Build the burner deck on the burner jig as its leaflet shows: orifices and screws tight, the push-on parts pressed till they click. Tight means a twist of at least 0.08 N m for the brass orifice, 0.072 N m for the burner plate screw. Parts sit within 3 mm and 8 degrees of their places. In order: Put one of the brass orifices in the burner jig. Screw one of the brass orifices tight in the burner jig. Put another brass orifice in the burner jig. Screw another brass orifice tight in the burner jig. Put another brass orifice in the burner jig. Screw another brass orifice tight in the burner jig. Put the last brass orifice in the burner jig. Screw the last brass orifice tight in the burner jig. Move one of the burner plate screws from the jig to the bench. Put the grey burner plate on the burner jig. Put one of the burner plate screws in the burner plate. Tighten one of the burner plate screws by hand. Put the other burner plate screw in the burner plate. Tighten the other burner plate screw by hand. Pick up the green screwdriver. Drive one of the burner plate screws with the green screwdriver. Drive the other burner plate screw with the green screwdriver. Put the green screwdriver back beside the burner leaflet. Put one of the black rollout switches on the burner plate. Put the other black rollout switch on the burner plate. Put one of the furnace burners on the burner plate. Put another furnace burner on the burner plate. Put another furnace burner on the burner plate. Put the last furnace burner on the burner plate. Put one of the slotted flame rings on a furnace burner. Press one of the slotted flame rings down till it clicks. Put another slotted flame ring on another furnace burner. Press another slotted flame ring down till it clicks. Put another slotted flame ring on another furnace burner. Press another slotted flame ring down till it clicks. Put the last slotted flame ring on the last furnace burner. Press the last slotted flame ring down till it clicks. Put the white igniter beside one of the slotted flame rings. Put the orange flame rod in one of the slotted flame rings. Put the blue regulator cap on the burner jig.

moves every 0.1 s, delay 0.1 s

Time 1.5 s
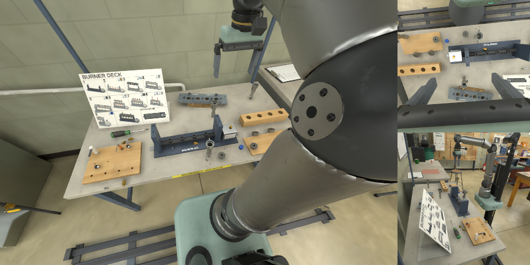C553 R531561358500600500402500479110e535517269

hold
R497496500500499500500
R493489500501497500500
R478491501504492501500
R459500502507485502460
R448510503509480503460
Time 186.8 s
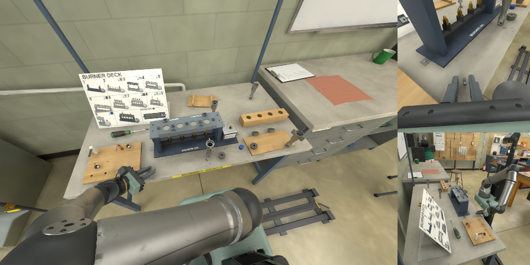C553 R447654312553556564577500437019e464552241

R500502499500500501500
hold
hold
R500500500499500500481
hold
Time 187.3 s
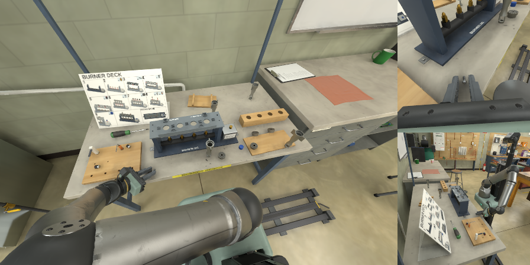C553 R447656312552556564577501437019e463553241

hold
hold
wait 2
R500491500
R500480500e511488499
R501465502498501502500e521476504
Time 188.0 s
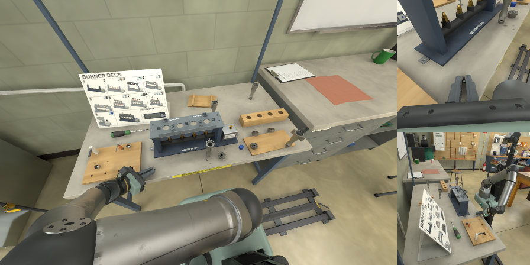C553 R448654312552556564577500437008e465551242

R501453505496501504500
R502448511491501508500
R503448515487502511500
R504450520482503515500
R504455522479503518500
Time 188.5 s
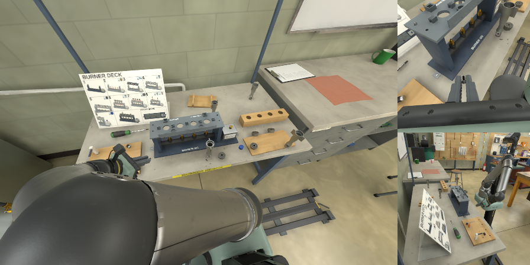C553 R448630316546571554576501435008e484532252

R504462524478503520500
R503468524478503521500
R503474524478503521500
R502478524478503522500
R501484524478503522500
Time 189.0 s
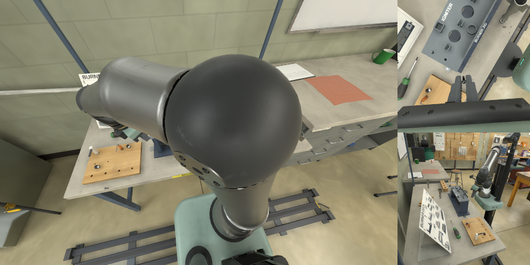C553 R450609329515598515572500431008e510520270

R502490524479503522500
R501501523480503521500e486506518
R501511521482503520500
R500517514488502513500
R501517506495501506500
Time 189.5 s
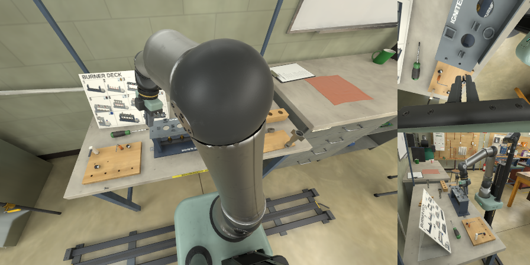C553 R451607341475594477568500426008e507522280

R499511500499500502500
R500504500
hold
hold
R500507500499499498500
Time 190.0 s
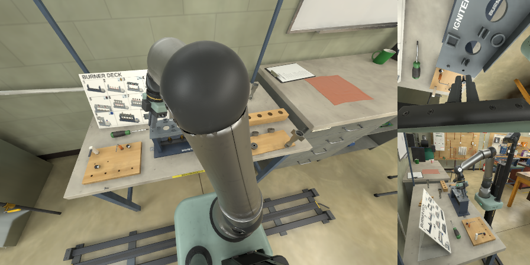C553 R451612343470591473567500426008e504524283

R500512500499499497500
R499512500499499498500
R500507500
R500504500
hold
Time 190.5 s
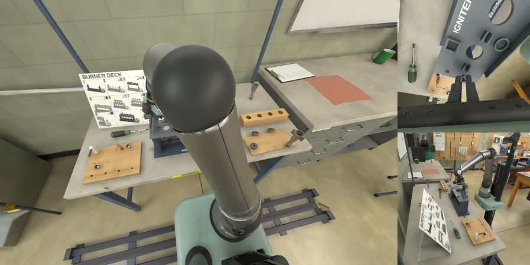C553 R451616343473592471568497427008e501525285

hold
hold
R500502500
R500504500
R500504500
hold
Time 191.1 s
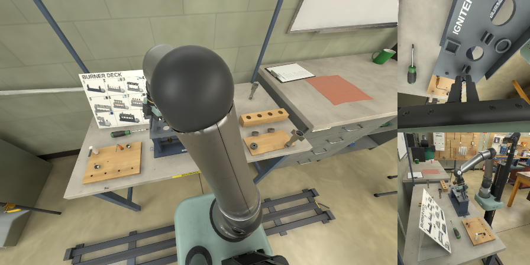C553 R451617343473592471568497427008e500525285

hold
hold
R500499500500500500510
R500499500500500500509
R500500500
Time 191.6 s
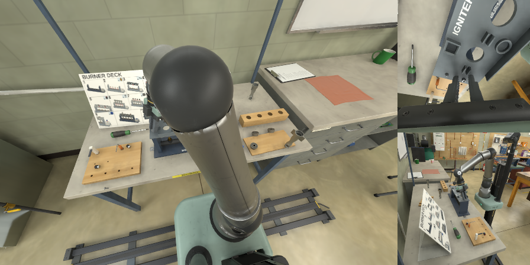C553 R451618343473592471568497427018e500525285

hold
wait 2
R500500500502500498497
R499499500505500496500
R499499499509501492500
R499501499512501488500
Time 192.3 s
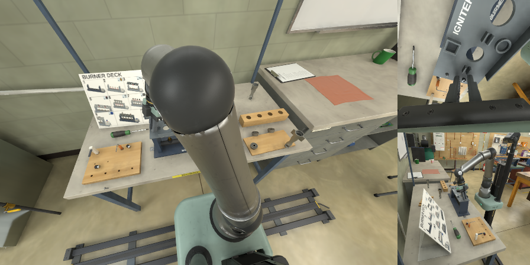C553 R451618343476594474568498427014e501525284

R498502498514500486500e495499482
R498502499514500487500
R499501499511500490500
R500501500506500494500
R499501500503500497500
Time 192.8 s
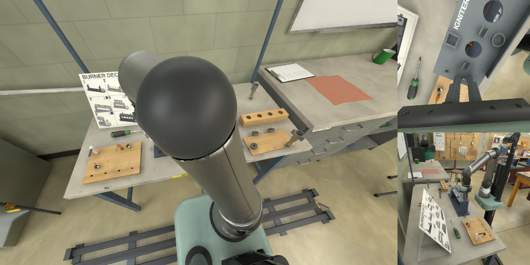C553 R450618342497600498567500426014e499524276

hold
hold
hold
R501500500
R502501500500500500486
hold
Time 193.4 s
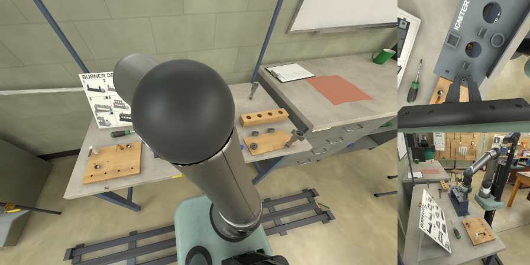C553 R450619342500600500567500426014e499524275

hold
hold
R500501500500502500500
R500501500500514500500
R500501500499529500500
R500501500499540500500e491503494
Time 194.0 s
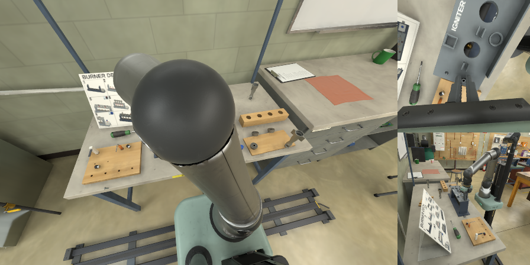C553 R450619342500600500560501420008e499524275

R500501500500548500500
R500501500500551499500e488505490
R500501500500551500500
R500501500500551500500e486506489
R500501500500551500500
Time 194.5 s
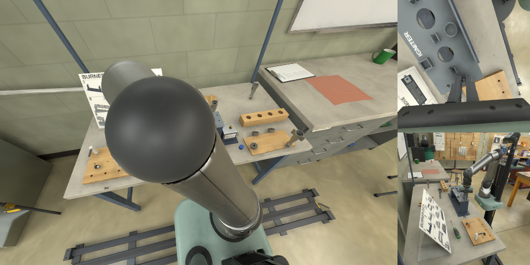C553 R450619343500600500476500403008e494526270

R500501500500551500500e482508488
R500501500499551500500
R500500500500551500500
R500500500500551500500e479514486
R500500500500551500500
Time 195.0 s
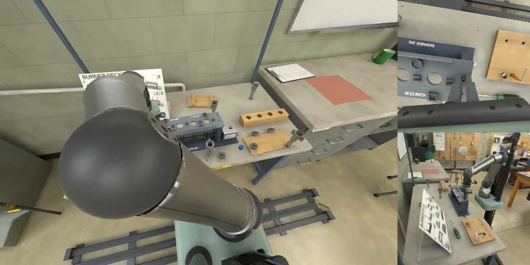C553 R450619342500600500406500466008e485531264

R500500500500550500500
R500500500500551500500e476518488
R500500500500551500500
R500500500500550500500
R500500500500550500500e477523491
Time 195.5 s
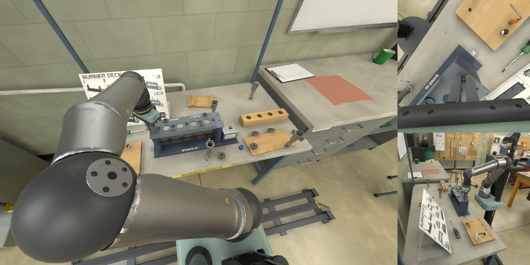C553 R450619343500600500420500560008e472540257

R500500500500551500500
R500500500500551500500
R500500500500550500500e480525495
R500500500500549500500
R500500500500544499500
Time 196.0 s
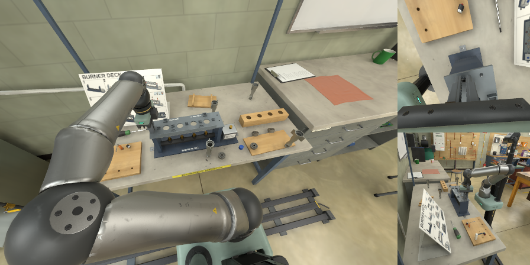C553 R450619342499600500505500600008e460553253

R500500500500535499500
R500500500500519500500
hold
R500500500500501500500
hold
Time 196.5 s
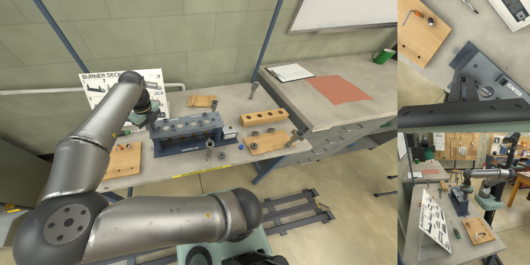C553 R450619342500600500554500584008e456559252

hold
R500500500500500500510
R500500500500500500506
hold
hold
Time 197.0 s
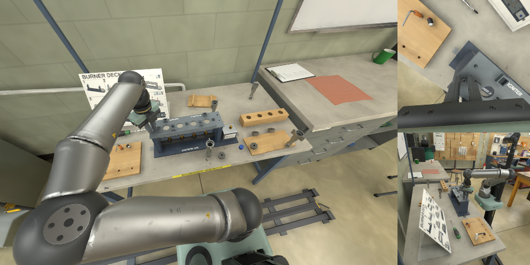C553 R450619342500600500554500584014e456559252

R500500500500497500500
R500500500500486500500
R500500500500473500500e507489500
R500500500500461500500
R500500500500453500500
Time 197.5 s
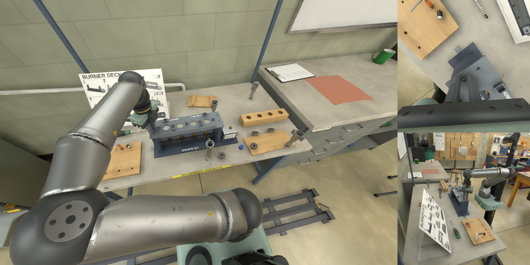C553 R450619342500600500527500596014e457557252

R500500500500450500500e518478504
R500500500500449500500
R499500500500449500500
R500499500500450500500e521479507
R500499500500450500500
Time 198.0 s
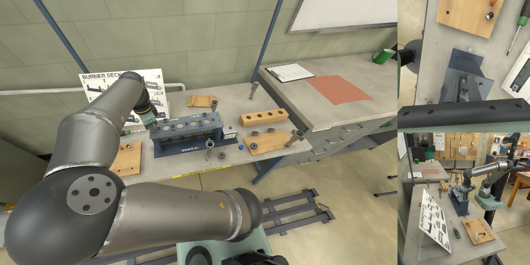C553 R450619342500600500436500577014e468544255

R500500500500450500500e521481510
R500500501500449500500
R500500500500449500500e522484511
R501500500500450500500
R500500500500450500500e520487512
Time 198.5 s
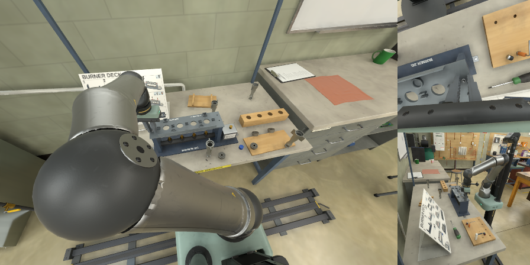C553 R450619342500600500401500490014e480534261

R500499500500450500500
R500500500500450500500
R500500500500450500500e516492511
R500500500500450500500
R500500500500449500500
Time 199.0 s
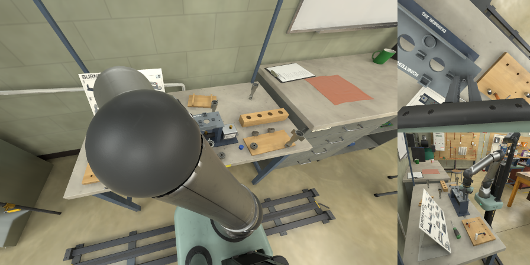C553 R450619342500600500453500412014e491527268

R500500500500449500500e511495509
R499500500500450500500
R500500500500450500500
R501499500500450500500e509497507
R500500499500449500500
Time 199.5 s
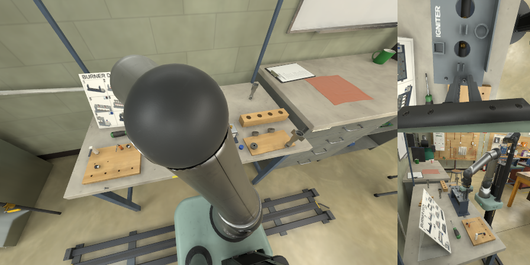C553 R450619343500600500546500411014e497525274

R499501500500449500500
R500500501500450500500
R500499500500450500500e505498504
R500500500500451500500
R500500500500457500500
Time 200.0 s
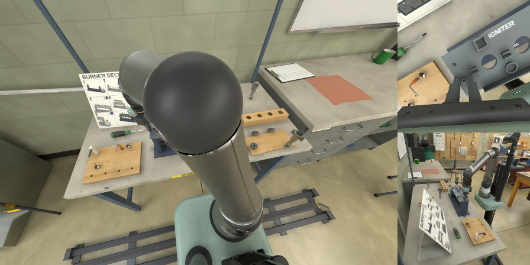C553 R450619343500600500599500489014e501524277

R500500500500466500500
R500500500500481500500
hold
hold
R500500499500500501486
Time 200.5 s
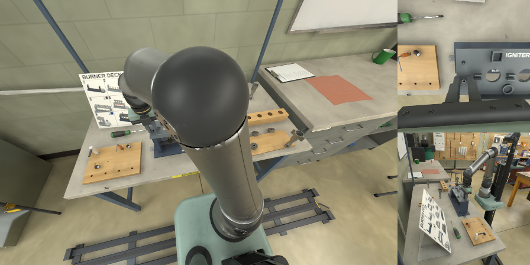C553 R450619343500600500595500530014e503523279

hold
R500500500
hold
R500500500500503500500
R500500500500514500500
R500500500500527500500e494502495
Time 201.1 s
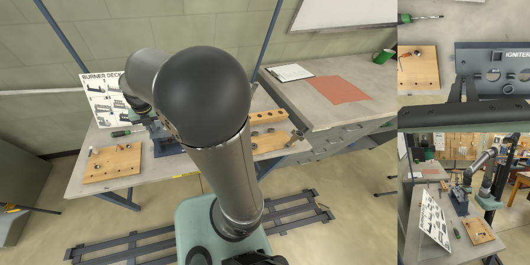C553 R450619342499600500596500528008e503523279

R500500500500539500500
R500500500500547500500
R500500500499550500500
R500500500499551500500
R500500500500551499500e491503492
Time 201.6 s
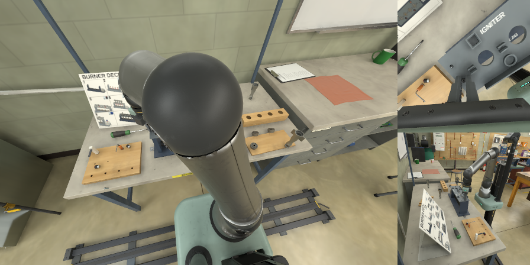C553 R450619343499600500589500455008e501524277

R500500500500550499500
R500500500500550500500e490503492
R500500500500551500500
R500499500500551500500
R500499500500550500500e488505490
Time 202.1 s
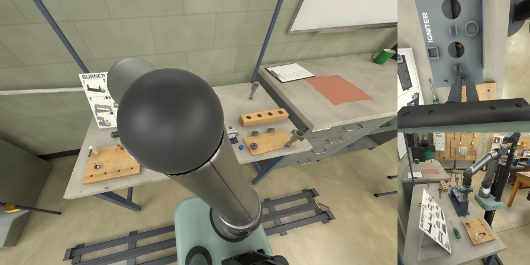C553 R450619343500600500512500401008e496525272

R500499500500550500500
R500499500500550500500
R500499500500551500500e483508488
R500499500500551500500
R500499500500550500500e481511487
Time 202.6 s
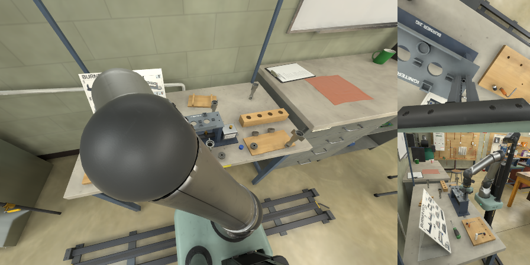C553 R450619342500600500424500435008e488529266

R500499500500550500500
R500499500500550500500e478515487
R500499500500550500500
R500499500500551500500
R500499500500551500500e477519489
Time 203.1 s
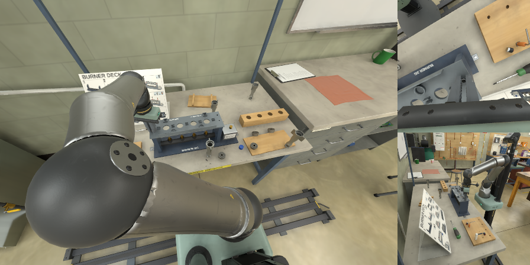C553 R450619342500600500403500526008e477536259

R500499500500550500500
R500499500500550500500
R500499500500550500500e478524492
R500499500500550499500
R500499500500550499500
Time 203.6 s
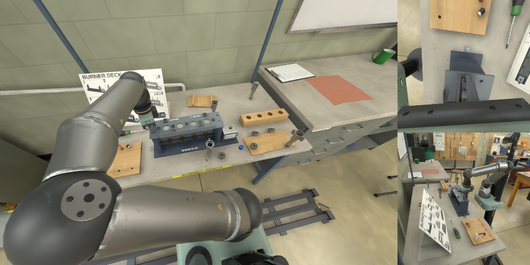C553 R450619342499600500468500595008e465547254

R500499500500549500500
R500499500500543500500e485520497
R500499500500534500500
R500499500500519500500
hold
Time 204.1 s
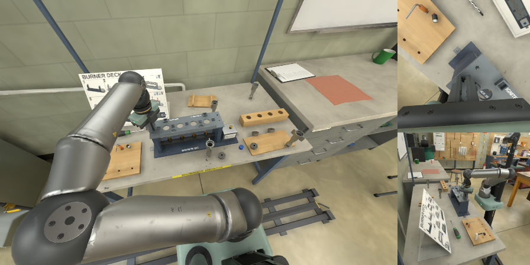C553 R450619342500600500550501587008e456559252

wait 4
R500498500
hold
hold
R500498500500500500510
R500498500501500500506
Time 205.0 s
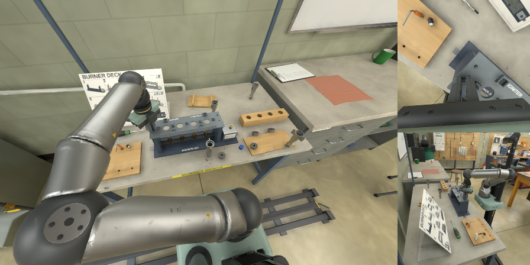C553 R450619342500600500554501584009e456559252

hold
hold
R500501500499493500500
R500500500499480500500
R500500500500466500500e510486501
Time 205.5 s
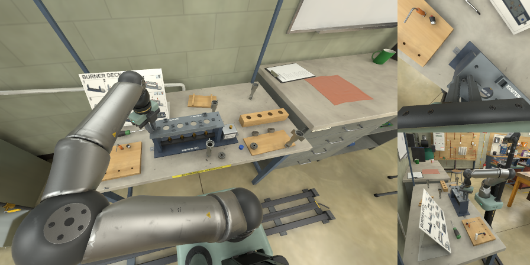C553 R450619342500600500546500589014e456559252

R500500500501456500500
R500500500500451500500
R501499500500450500500
R500499500500450500500e519479505
R499500499500450500500
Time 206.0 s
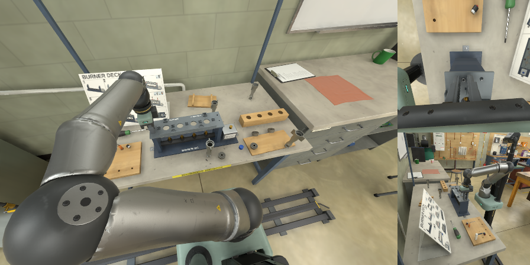C553 R450619343500600500461500592014e465547254

R500500500500450500500
R501500500500449500500e522480510
R500500500500449500500
R499500500500450500500
R500499500500450500500e521485511
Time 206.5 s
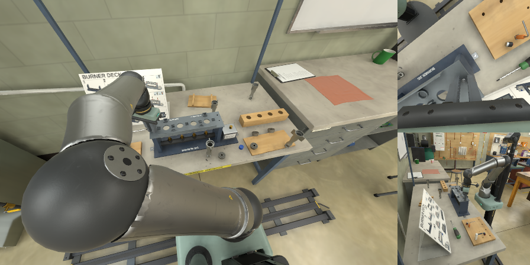C553 R450619342500600500402500519014e477536259

R500499500500450500500
R500500500500450500500e519488512
R501500501500450500500
R500500500500449500500e517491511
R500499500500449500500
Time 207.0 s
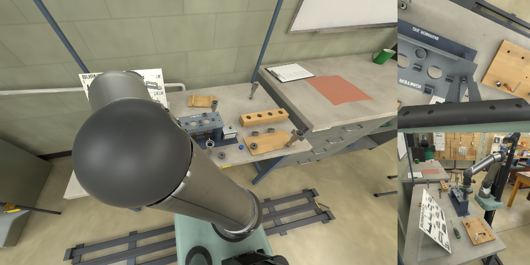C553 R450619343500600500429500429014e488529267

R499500499500450500500
R500500500500450500500e512495509
R500500500500450500500
R500500500500450500500
R500500500500449500500e509496507
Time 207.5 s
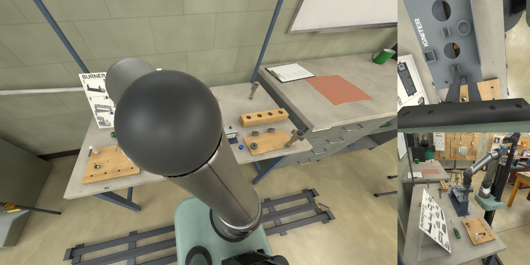C553 R450618342500600500519500402014e496525272

R500500500500449500500
R500500500500450500500
R501500500500450500500e507498505
R500500500500449500500
R499500500500449500500
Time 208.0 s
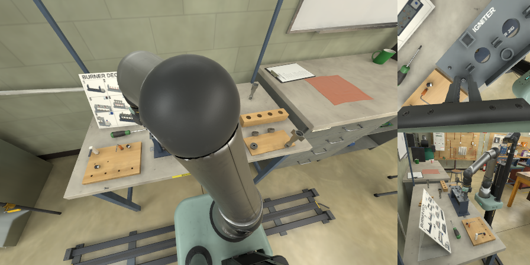C553 R450619342500600500592500461014e500524276

R500500501500454500500
R500500500500462501500
R500500500500474501500e502500500
R501500500500488500500
hold
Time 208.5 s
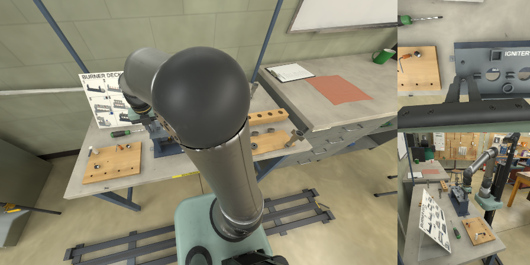C553 R450619342500600500596500529014e503523279

hold
R500499500500501500486
hold
R500500500500500500500
hold
R500500500500502500500
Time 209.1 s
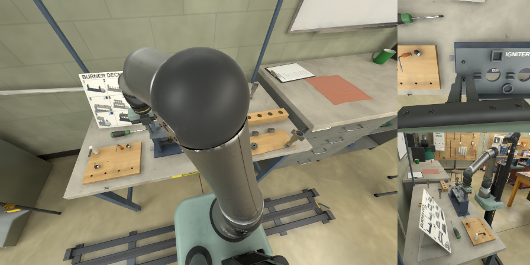C553 R450618342500600500595500530008e503523279

R500500500500514500500
R500500500500528500500
R500500500500539500500
R500500500500547500500
R500500500500550500500e492502493
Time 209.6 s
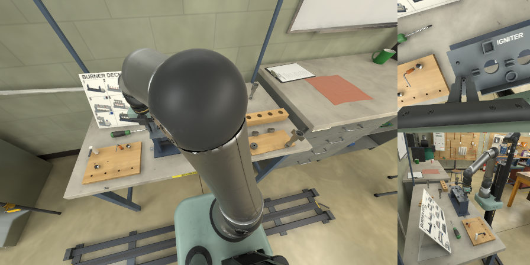C553 R450618342500600500600500491008e502523278

R500500500500550500500
R500500500500550500500
R500500500500551500500e491502493
R500500500500551500500
R500500500500550500500
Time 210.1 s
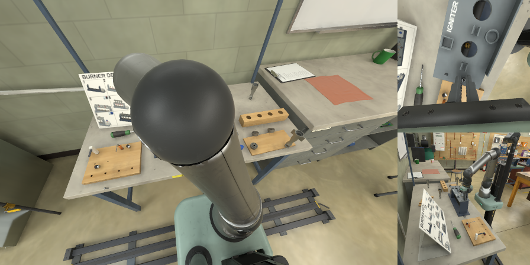C553 R450619342499600500549500413008e498524274

R500500500500550500500e489505491
R500500500499550500500
R500500500499551500500
R500500500500551500500e485507489
R500500500500550500500
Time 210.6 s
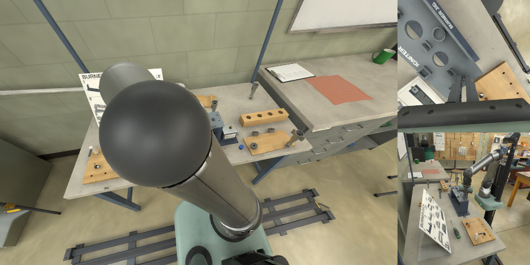C553 R450619342500600500455500411008e493527270

R500500500500550500500e482509487
R500500500500551500500
R500500500500551499500
R500500500500550500500e478515487
R500500500500550500500
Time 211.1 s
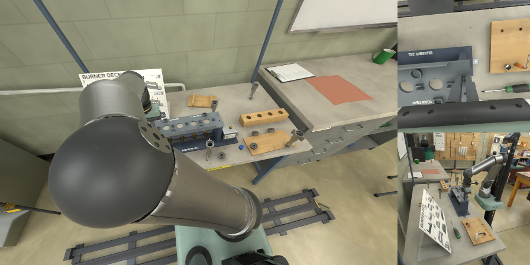C553 R450619342500600500401500488008e482532263

R500500500500550500500
R500500500500550500500e477519488
R500500500500550500500
R500500500500550500500
R500500500500551500500e477524491
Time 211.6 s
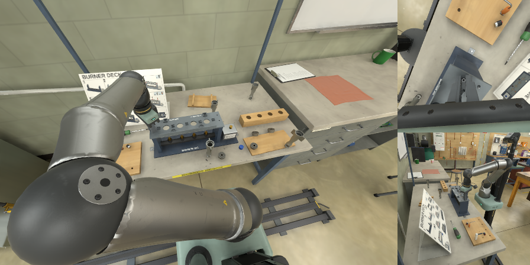C553 R450619343500600500434500575008e470542256

R500500500500551499500
R500499500500550499500
R500499500500549500500
R500499500500543500500e484521497
R500499500500533500500
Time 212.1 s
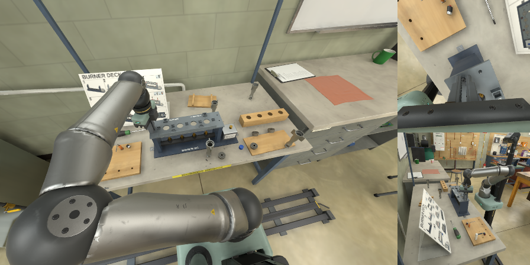C553 R450619342500600500525500597008e459554253

R500499500501519500500
hold
hold
R500499500500500500510
R500499500500500500506
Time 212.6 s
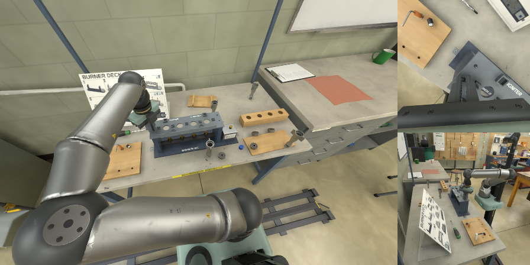C553 R450619342500600500554500584008e456559252

hold
hold
R500501500500497500500
R500501500500486500500
R500500500500473500500
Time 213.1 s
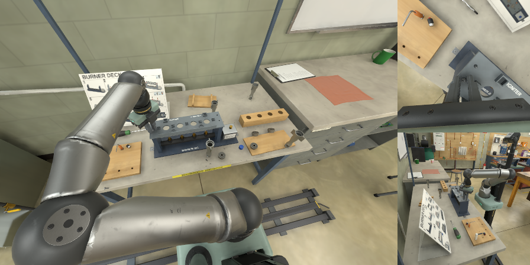C553 R450619343500600500553500585014e456559252

R500499500500461500500
R500500500500453500500e516480503
R500500500500450500500
R500500499500449500500
R500499500500449500500e520478507
